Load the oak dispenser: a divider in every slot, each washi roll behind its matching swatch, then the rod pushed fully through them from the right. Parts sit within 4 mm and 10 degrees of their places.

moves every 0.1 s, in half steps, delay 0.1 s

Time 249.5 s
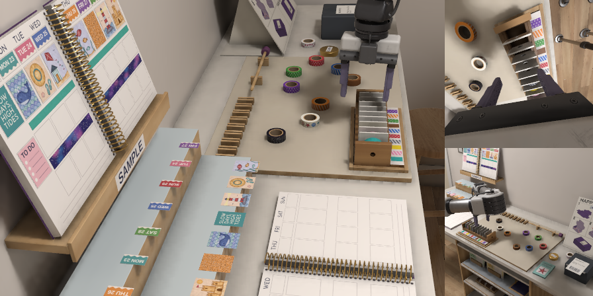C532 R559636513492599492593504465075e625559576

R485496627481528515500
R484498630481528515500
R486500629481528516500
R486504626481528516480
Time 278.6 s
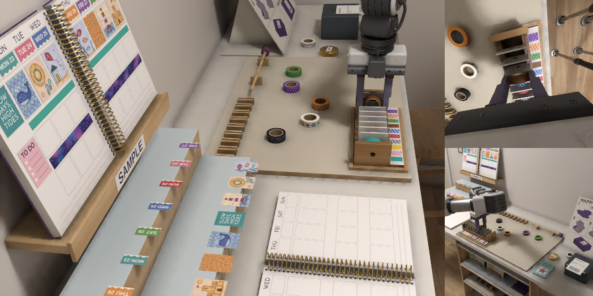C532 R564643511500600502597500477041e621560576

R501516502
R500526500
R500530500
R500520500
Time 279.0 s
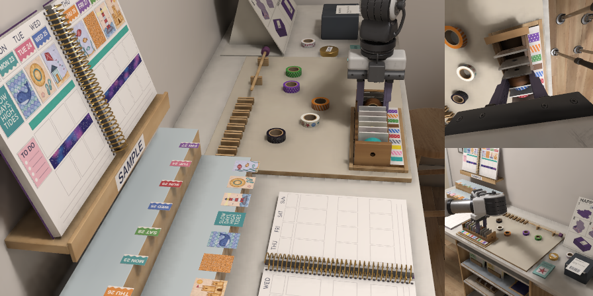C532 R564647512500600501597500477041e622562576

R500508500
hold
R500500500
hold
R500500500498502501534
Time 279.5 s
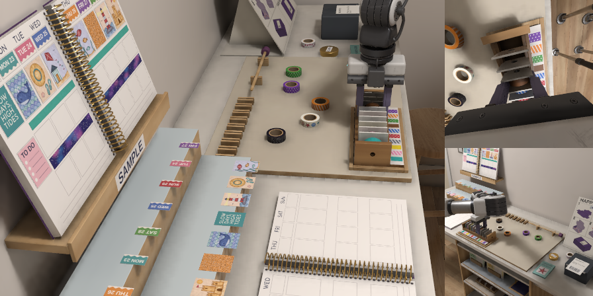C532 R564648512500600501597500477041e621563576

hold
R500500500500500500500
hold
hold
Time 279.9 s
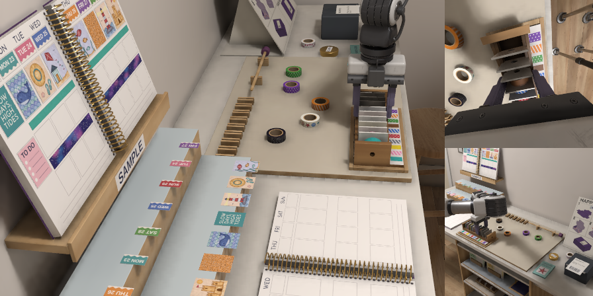C532 R564648512500600500597500477063e622563576

hold
hold
hold
hold
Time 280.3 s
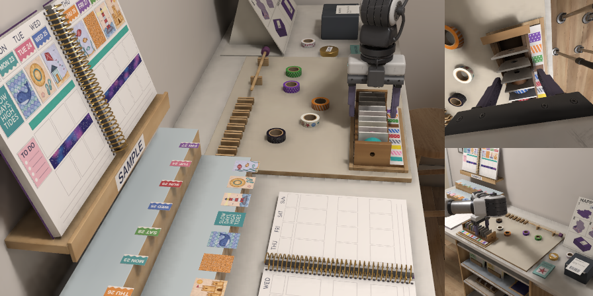C532 R564648512500600500597500477075e622563576

hold
R500468500
R499438503
R495438516496504502500
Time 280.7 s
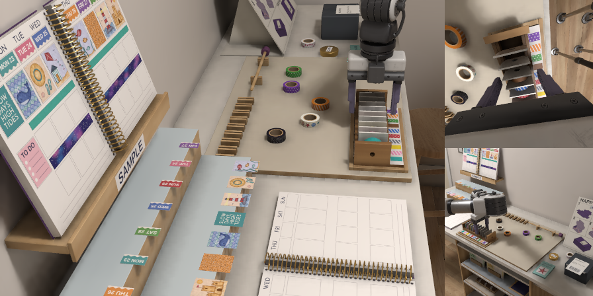C532 R564644512500600500597500477075e622562576

R488460533492510506500
R471480567486522512500
R456490597479530515500
R451494618474536520500
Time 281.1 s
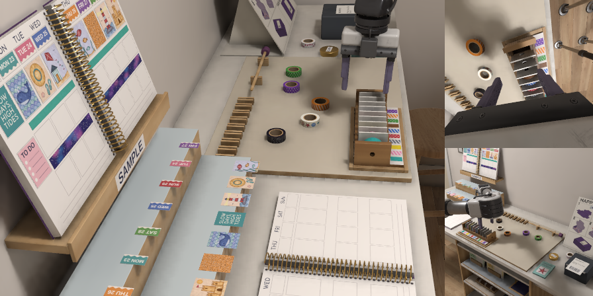C532 R560636521494600493594504466075e632559578

R448496621473538521500
R448498621474538520500
R448504621474536520480
R449518619475536522500
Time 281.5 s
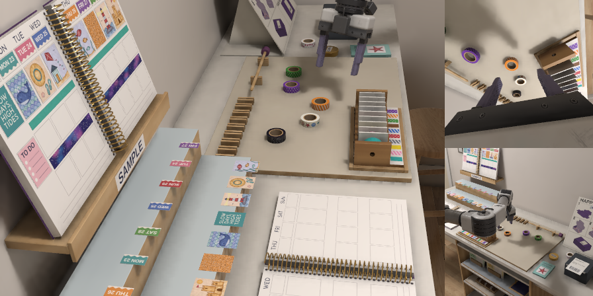C532 R549635547476595478581507442075e650569580

R449530619475536522500
R450536616474536520500
R450538616474536520500
R451538611476536519500
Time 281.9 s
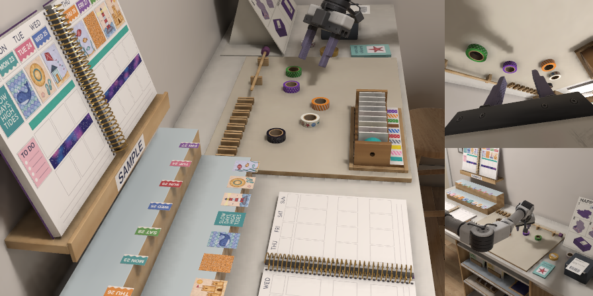C532 R539641572456584470562505422055e655584579

R456538602480532517500
R470530567486522512500
R483520532495510507500
R493508508499504503500
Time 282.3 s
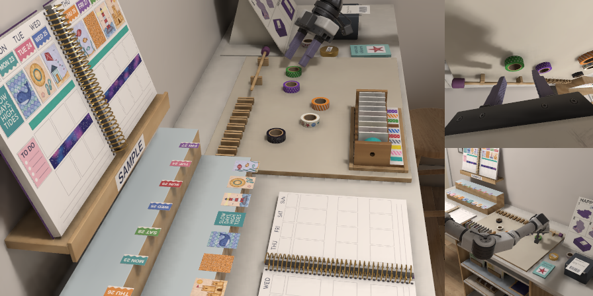C532 R531648590441575469545499411055e651597577

hold
hold
R499500498
hold
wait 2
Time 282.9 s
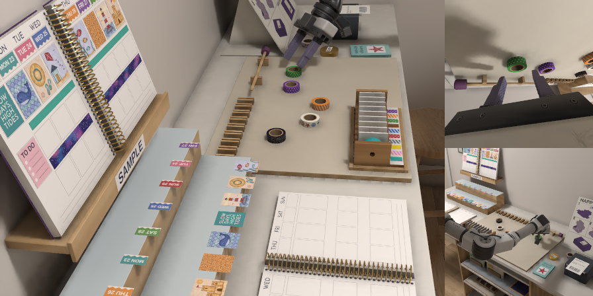C532 R531649590440574470545500410055e651598577

R500508500
R500518500
R500530500
R500534500
R499526498
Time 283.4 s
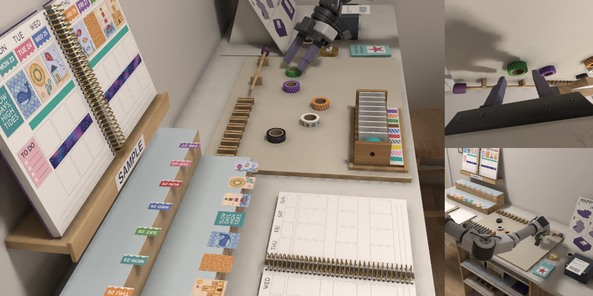C532 R531652590440575470545500411055e650599576

R499514498
hold
hold
R500502500500500500482
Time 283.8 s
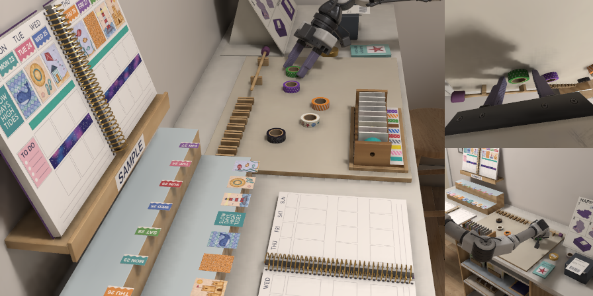C532 R531656590440574470545500411055e650601576

hold
hold
hold
hold
hold
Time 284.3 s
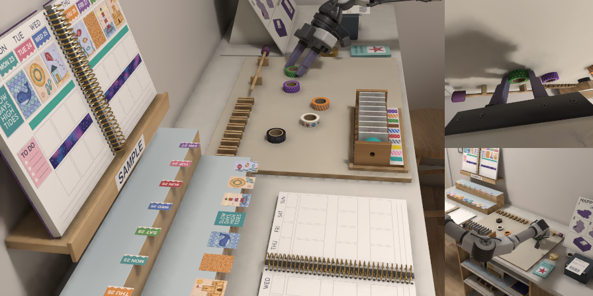C532 R531656590440574470545500410041e650601576

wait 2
R501488497
R503472494503498496500
R513456473512490492500
R524450447521484485500
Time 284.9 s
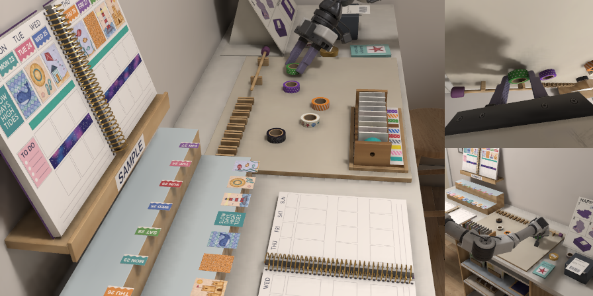C532 R531652589442576471546501411041e650600576

R534450426531478477500
R539454415535474471500e498402514
R544456410536472470500
R544454410535474471500
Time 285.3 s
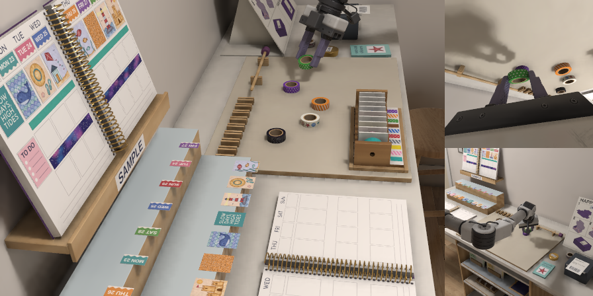C532 R539642573460590481560511421041e653583579

R542454411535474471500
R542458411536472470500
R541472409536472470500
R543488408536472470500
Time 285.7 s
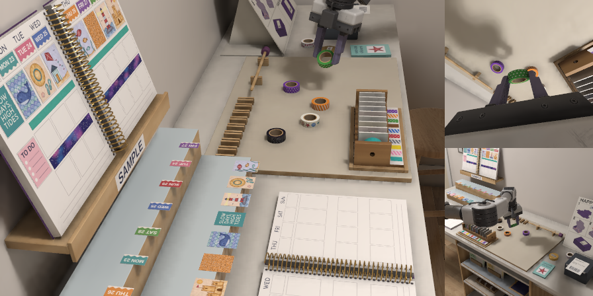C532 R548633555481598501577515438041e646562579

R544500410536474470500
R542502411536474470500
R542502411536474470500e385482469
R542502411535474471500e378510464
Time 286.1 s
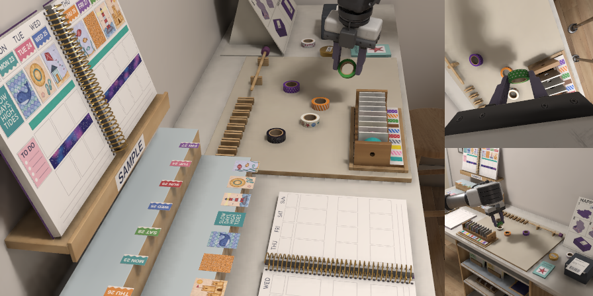C532 R557633536500597526590511458041e627547574

R539506415533474472500e374510452
R535506424530476475500e379500441
R523506448520484483500
R511508474509494491500
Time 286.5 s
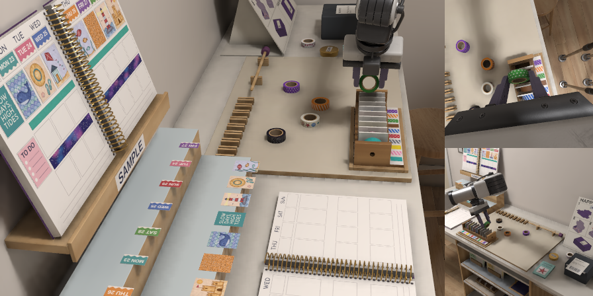C532 R564634519510587548597502476041e602548565

R503508494503500496500
hold
R500500500
hold
hold
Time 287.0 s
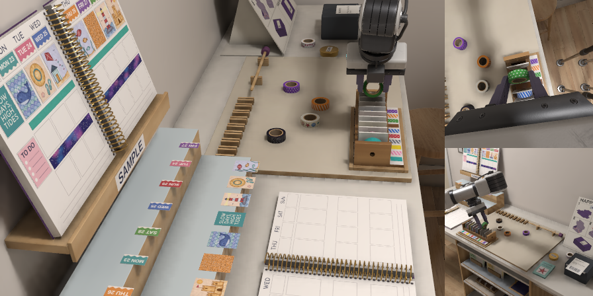C532 R565635517512585550597500477041e596549561

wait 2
R501508506500500500508
R503518510
R500522504498500501500
R498520496494500501500
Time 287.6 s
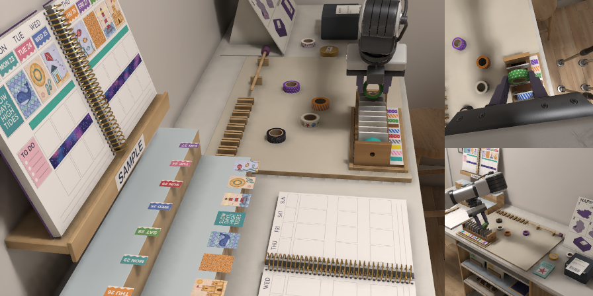C532 R566636518512585550597500477041e597550562

R498516492484500504500
R499516494472500508500
R499510494463500510500
R499504494460500509500
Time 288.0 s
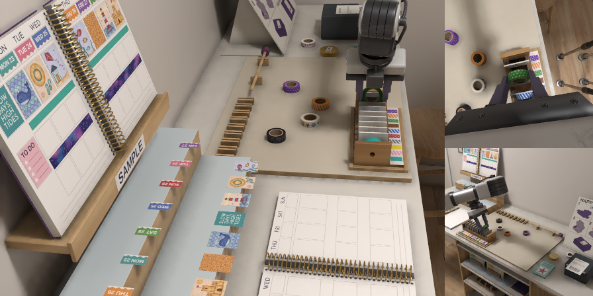C532 R565640517510591541597500477041e601553565

R499502494460500509500
R500504496464500509500
R502506499471500508500
R500508500476500506500
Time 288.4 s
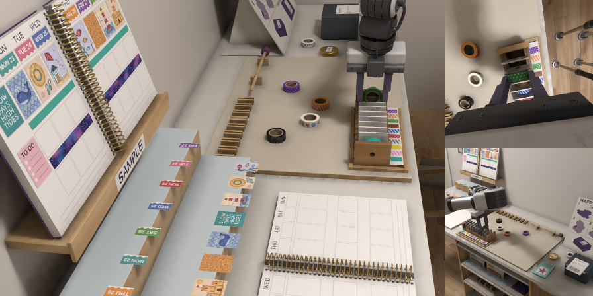C532 R565641516504599514597500477041e619558575

hold
hold
hold
hold
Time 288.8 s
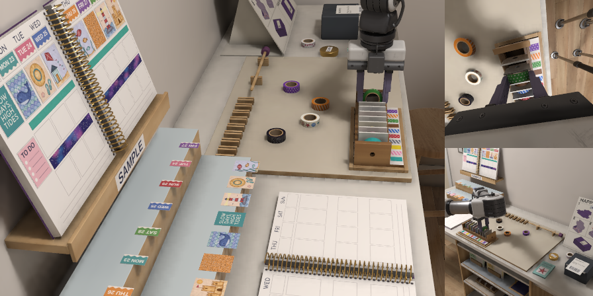C532 R565642517501600504597500477041e626562577

R501502502496500502500
R500502504492500502500
R502508504
R501518502
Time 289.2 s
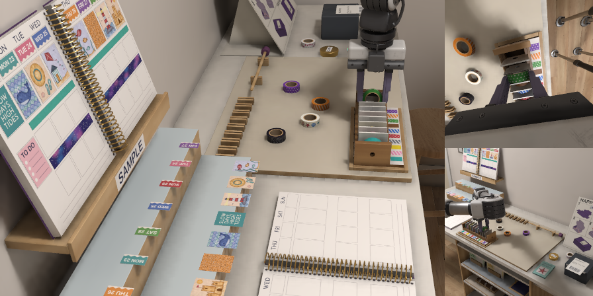C532 R565642517500600500597500477041e628562578

R500528500
R500532500
R500520500
hold
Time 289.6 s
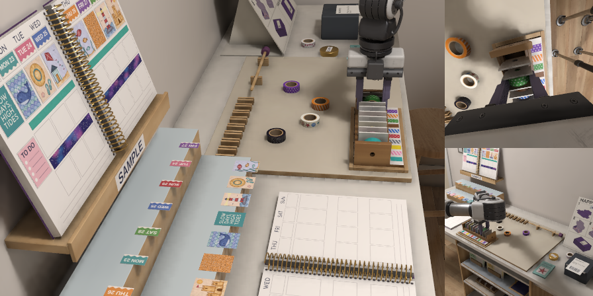C532 R565647517500600500597500477041e628565578

R500506500
hold
R500506500500500500533
R500504500
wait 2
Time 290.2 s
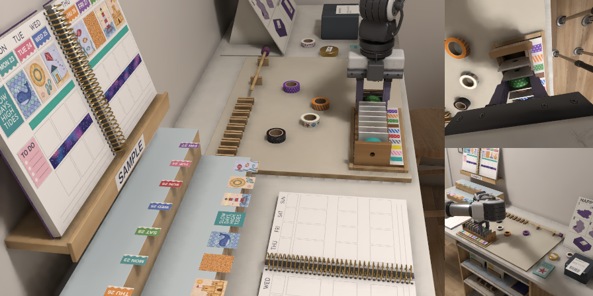C532 R565648517500600500597500477046e627565578

hold
hold
hold
hold
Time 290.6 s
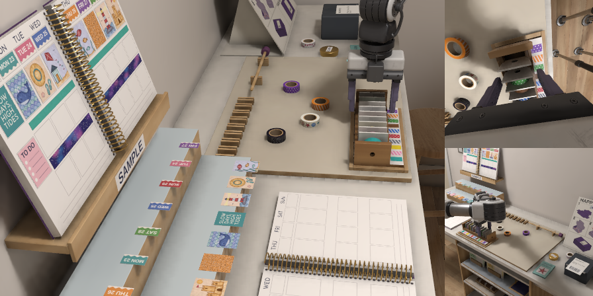C532 R565648517500600500597500477074e627566578

hold
hold
R501468502
R499438503
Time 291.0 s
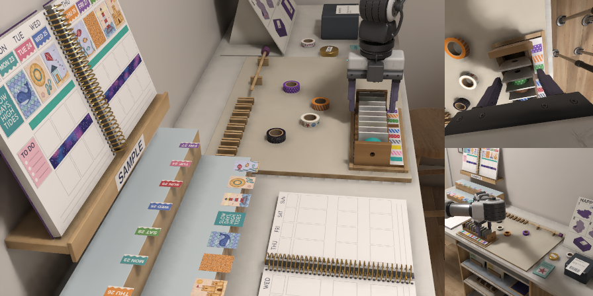C532 R565648517500600500597500477074e627566578

R494438510495500503500e531480504
R486458516486500503480
R466476535471500506500
R449486553458500510500
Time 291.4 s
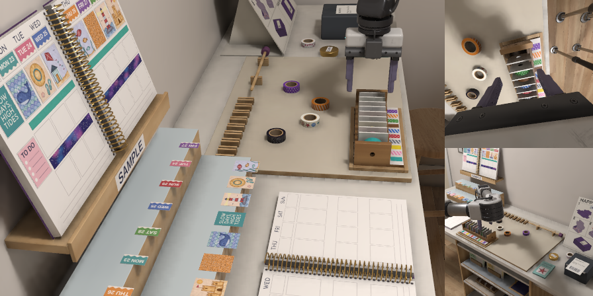C532 R563636519499600493597500477074e633562578

R441496564450502512500
R441502564448500513500
R442508562448500513500
R444518558452500511500
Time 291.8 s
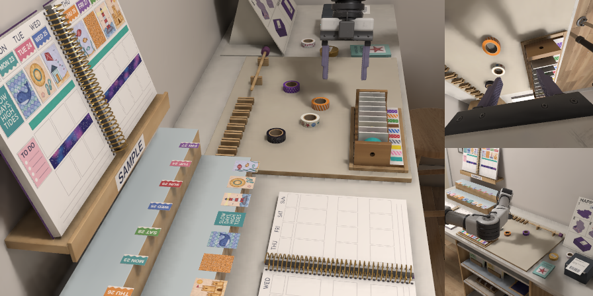C532 R551635532490591459597500477064e644577580

R453548549460500509500
R465572536471500508500
R480566522482500505500
R491538509
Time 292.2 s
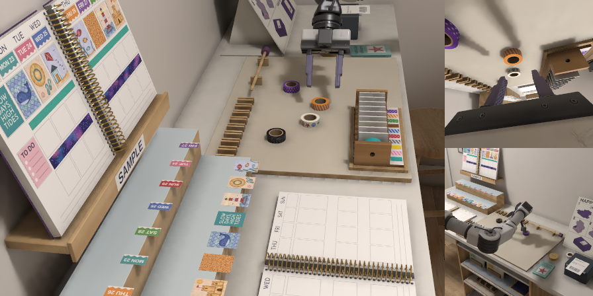C532 R542646542485575436597500477054e642595577

R498516501
R500506500
hold
hold
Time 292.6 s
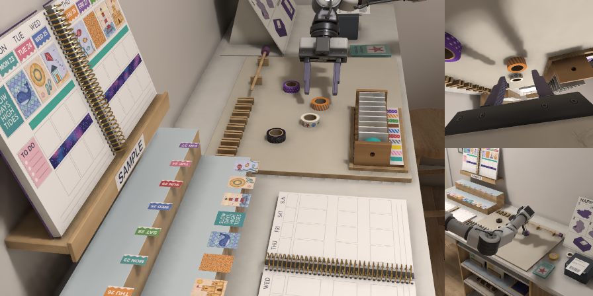C532 R542649542485575435597500477054e641599576

hold
R500508500
R500518500
R499528498498500501500
R497532499
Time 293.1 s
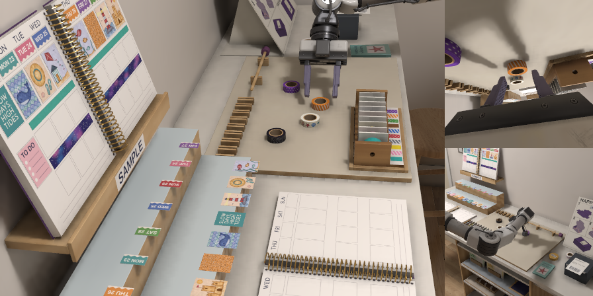C532 R542652542485575435597500477054e641600576

R498526501
R500516500
hold
hold
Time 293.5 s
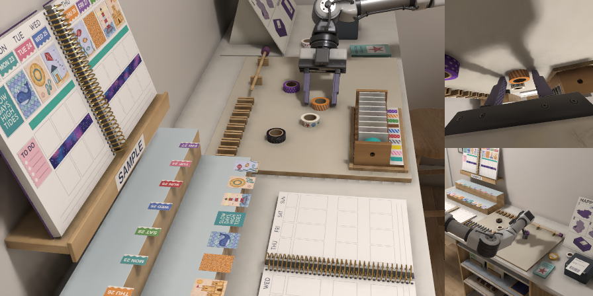C532 R541656542484574435597500477054e640603575

R500504500500500500483
hold
hold
hold
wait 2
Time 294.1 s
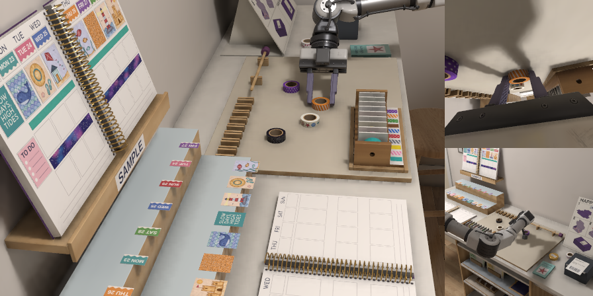C532 R542656542484574435597500477042e641603575

hold
hold
R498490501
R501474497504500500500
R511456490517500498500
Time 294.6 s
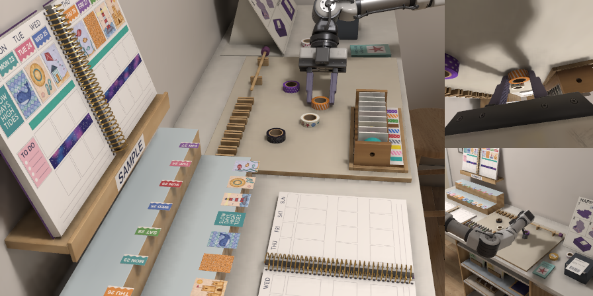C532 R542655542484574435597500477041e641603575

R520446483530500493500
R529444478540500491500
R534444474545500488500
R535446473550500488500
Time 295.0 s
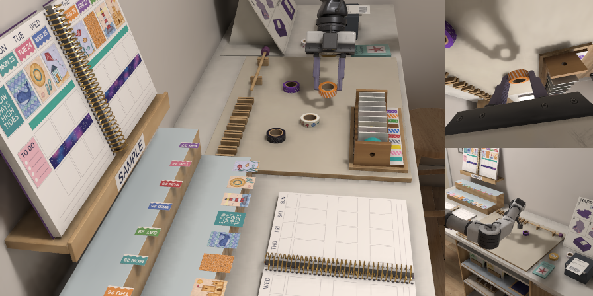C532 R546644539489588454597500477041e642589579

R535446473552500487500e471392501
R535454473550500488500e461398493
R535464473550500488500e447402485
R535482471550500488500e433412479
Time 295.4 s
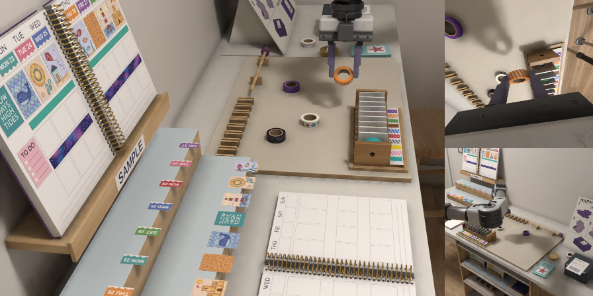C532 R554633533497599489597501477041e637567579

R536500470549500486500e420430472
R535504471549500486500e406442463
R535504473550500488500e397452454
R534504474548500489500
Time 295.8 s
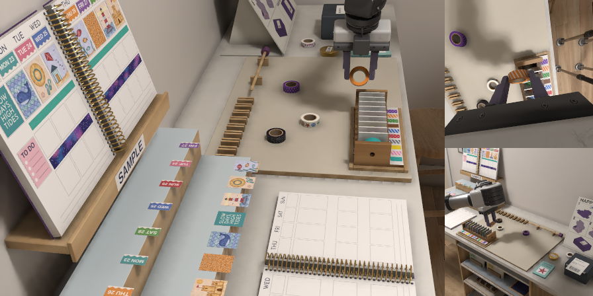C532 R561633527506597525597500477041e622551574

R530506475544500489500
R519508484529500492500
R510508493514500497500
R504506498
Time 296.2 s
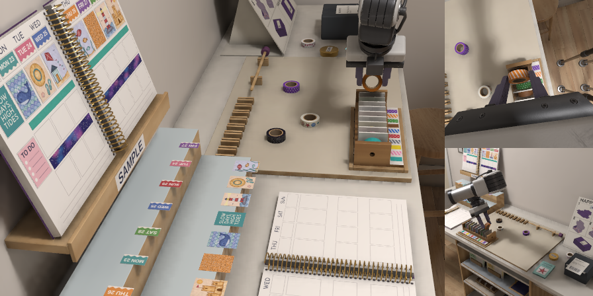C532 R566634522512586550597500477041e602545564

hold
hold
hold
hold
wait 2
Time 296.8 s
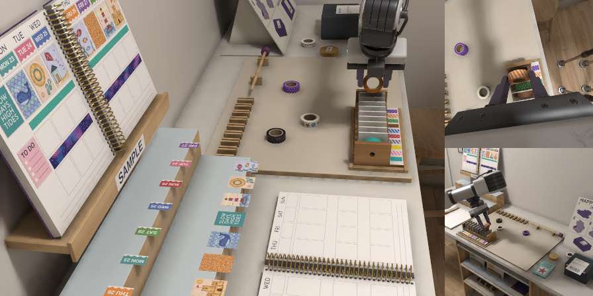C532 R566634522511586550597500477041e601546563

R501510506500500500508
R501520511
R500522504497500499500
R499520498494500501500
R499518494484500504500
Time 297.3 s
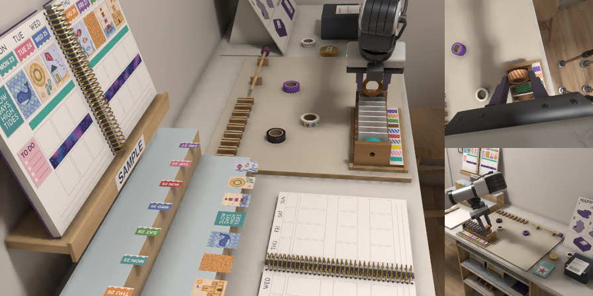C532 R566638523512586550597500477042e601548564

R499514494474500507500
R499508494464500509500
R498504492460500509500
R499504494460500509500
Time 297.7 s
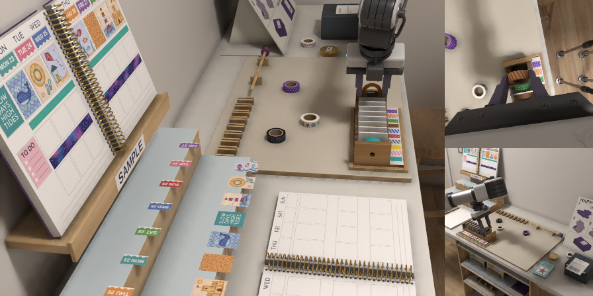C532 R566641522508594534597500477042e610551570

R501504497464500509500
R502506499471500508500
R500508500477500507500
hold
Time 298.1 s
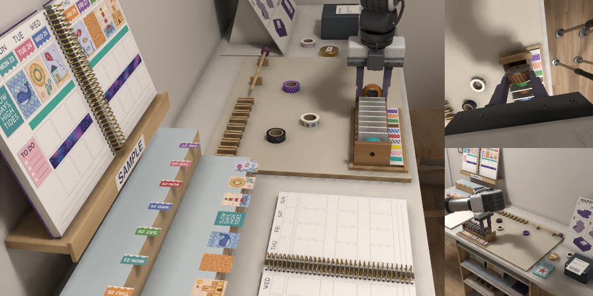C532 R566642522502600509597500477042e627557577

R500502500496502500500
hold
R499500498500500500500
hold
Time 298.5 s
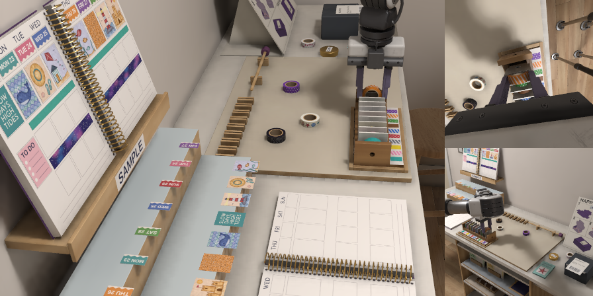C532 R566642522501600504597500476041e631559578

R501500502496500502500
R502502504492500502500
R502508504
R501516502
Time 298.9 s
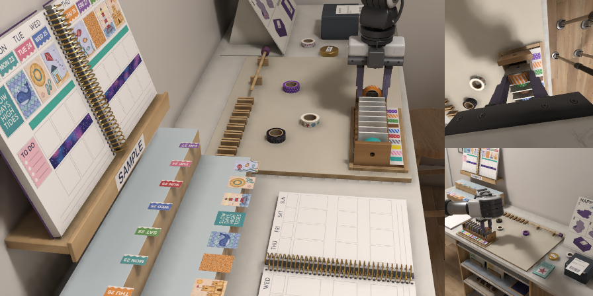C532 R567643522500600501597501477041e633560578

R498526501
R500530500
R500520500
R500506500500500500508
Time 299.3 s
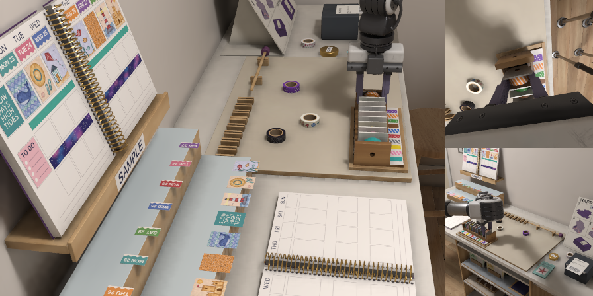C532 R566647522500600500597500477041e632563578

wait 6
R500500500500500500534
hold
hold
hold
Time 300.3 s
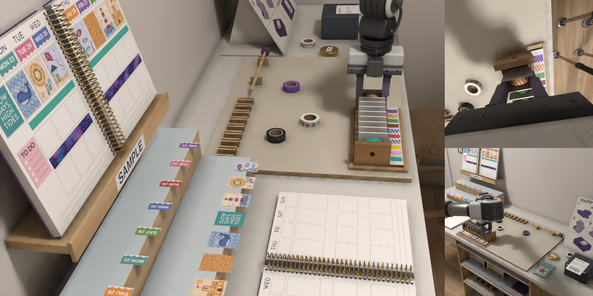C532 R566648522500600500597500477041e632563578

hold
hold
hold
hold
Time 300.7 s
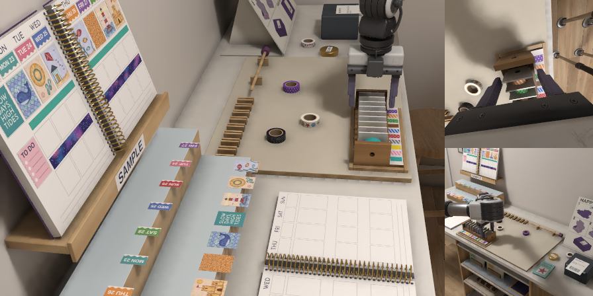C532 R566648522500600500597500477075e632563578

hold
hold
hold
R501468502
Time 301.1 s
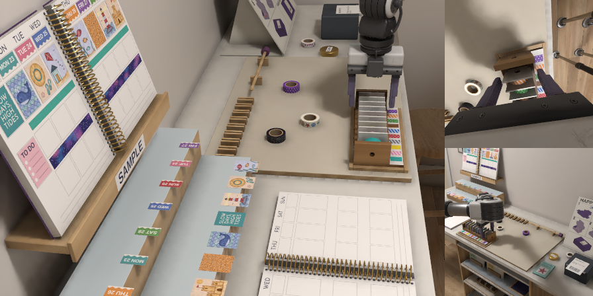C532 R566648522500600500597500477075e632563578

R499440503
R494440510496500500500e522480500
R482460523489500501500
R458478549478500505500
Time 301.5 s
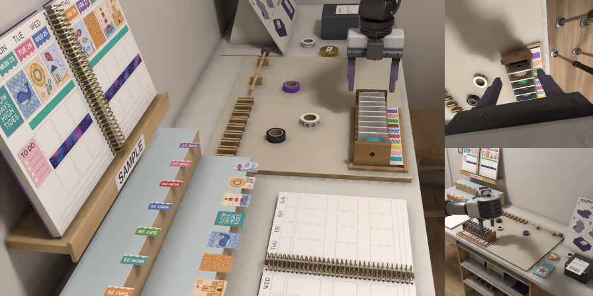C532 R566638524499600498597500477075e635559578

R437488571468500508500
R429494584463500510500
R426498588463500510480
R427512585462500509500
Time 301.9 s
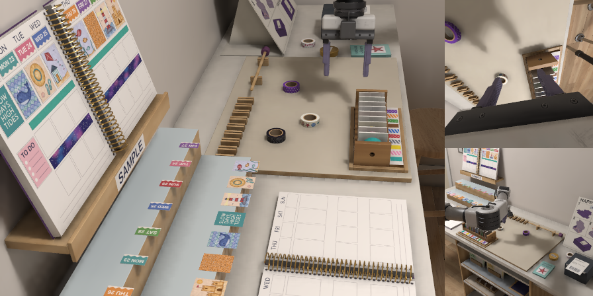C532 R553635538494597475597500477075e642567580

R428526582462500509500
R429538581464500509500
R431544580464500509500
R435546574466500508500
